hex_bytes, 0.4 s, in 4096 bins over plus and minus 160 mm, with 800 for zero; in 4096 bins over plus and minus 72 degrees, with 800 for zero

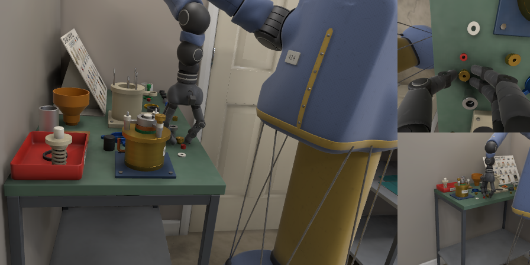R -10 378 1019, 1 100 0, -97 1 -24, 28, tips 0 -26 177, 15 25 178, -15 24 178. Camera 400, 4 33 94, 99 -13 0

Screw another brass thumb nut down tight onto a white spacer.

800800800800800800E258008388018007BA7FF8007CC801
